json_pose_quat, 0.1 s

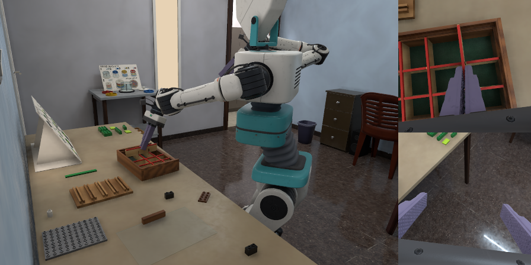R 352 -401 377, 68 3 -73, -7 -99 -11, 128. L 579 86 75, 22 40 -89, 88 -47 1, 3. Base. Camera -184 1135 553, 39 -87 -30, -91 -42 1
{"right": {"position": [0.352, -0.401, 0.377], "rotation": [0.039, -0.929, 0.052, -0.364], "gripper": 0.128}, "left": {"position": [0.579, 0.086, 0.075], "rotation": [0.116, -0.835, -0.499, -0.201], "gripper": 0.003}, "base": [0.000, 0.000, 0.000]}

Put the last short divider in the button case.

{"right": {"position": [0.351, -0.401, 0.377]}, "left": {"position": [0.581, 0.087, 0.070], "rotation": [0.121, -0.834, -0.500, -0.199], "gripper": 0.000}}
